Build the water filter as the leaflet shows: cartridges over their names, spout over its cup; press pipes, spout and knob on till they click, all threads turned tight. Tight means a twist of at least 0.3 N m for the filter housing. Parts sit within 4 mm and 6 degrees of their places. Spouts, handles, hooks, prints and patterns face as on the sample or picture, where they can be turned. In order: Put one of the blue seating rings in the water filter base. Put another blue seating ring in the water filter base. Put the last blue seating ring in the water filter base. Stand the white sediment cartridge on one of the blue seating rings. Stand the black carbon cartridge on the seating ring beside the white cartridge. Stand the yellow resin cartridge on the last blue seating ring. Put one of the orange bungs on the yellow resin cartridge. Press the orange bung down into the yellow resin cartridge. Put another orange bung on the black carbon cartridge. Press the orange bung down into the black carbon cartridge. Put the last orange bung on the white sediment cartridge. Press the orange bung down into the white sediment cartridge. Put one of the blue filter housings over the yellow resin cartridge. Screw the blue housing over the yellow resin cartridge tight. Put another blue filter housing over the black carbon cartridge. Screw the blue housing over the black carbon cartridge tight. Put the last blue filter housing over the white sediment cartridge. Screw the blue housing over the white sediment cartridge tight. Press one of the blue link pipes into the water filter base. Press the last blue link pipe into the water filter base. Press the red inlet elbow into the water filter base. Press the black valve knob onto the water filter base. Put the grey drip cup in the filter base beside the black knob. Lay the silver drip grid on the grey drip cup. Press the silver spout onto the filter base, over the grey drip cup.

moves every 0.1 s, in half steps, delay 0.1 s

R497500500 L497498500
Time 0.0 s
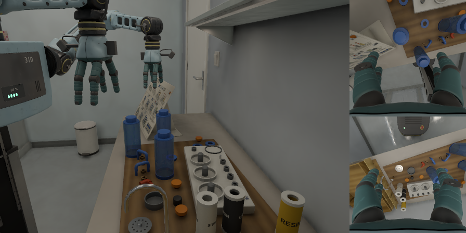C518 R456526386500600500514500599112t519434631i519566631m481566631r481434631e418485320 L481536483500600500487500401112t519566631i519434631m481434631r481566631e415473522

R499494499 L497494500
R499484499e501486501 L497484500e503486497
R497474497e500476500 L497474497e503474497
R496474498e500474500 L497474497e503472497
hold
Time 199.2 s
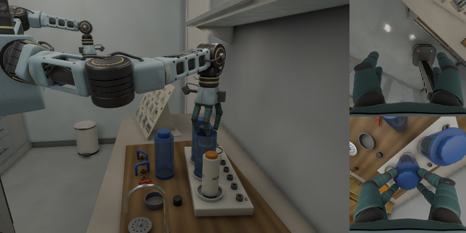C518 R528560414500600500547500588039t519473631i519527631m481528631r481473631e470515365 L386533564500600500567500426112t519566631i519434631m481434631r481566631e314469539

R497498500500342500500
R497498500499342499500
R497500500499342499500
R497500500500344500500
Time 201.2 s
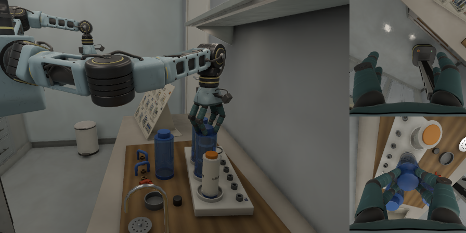C518 R528561413500600500415500448025t519480631i519521631m481523631r481476631e470515365 L386532564500600500567500426112t519566631i519434631m481434631r481566631e314469538

R497498500499554499500t500499500i500501500r500505500
R497498500500578500500t500505499i500493498m500492498r500506498
R497500500500606500500t500510497i500486495m500483495r500513495
R497500500500628500500t500513495i500480492m500477492r500519492e501496501
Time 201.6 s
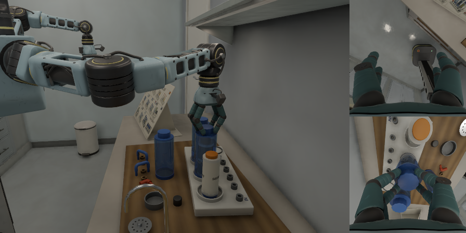C518 R528561413500600500403500476024t519480631i519520631m481523631r481479631e470515365 L386532564500600500567500426112t519566631i519434631m481434631r481566631e314469538

R497498500500644500500
R499498501500650500500m500480493
R500498500500652500500
R500498500500654500500t499510497
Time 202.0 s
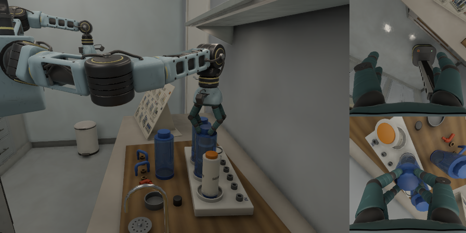C518 R528561413500600500413500550020t519482630i519519630m481521631r481480630e470514365 L386532564500600500567500426112t519566631i519434631m481434631r481566631e314469538

R500498500500654500500
R500498500500654500500
R500498500500654500500
R500498500500654500500
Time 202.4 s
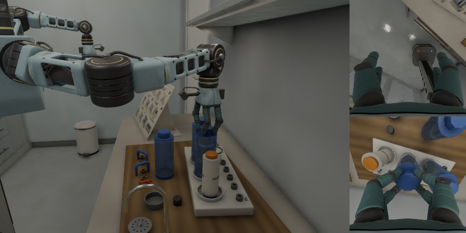C518 R528561413500600500480500598021t519482630i519519630m481521631r481480630e470515365 L386532564500600500567500426112t519566631i519434631m481434631r481566631e314469538

R501498499500654500500
R501498499500654500500e501496501
R501498499500654500500
R500498497500654500500
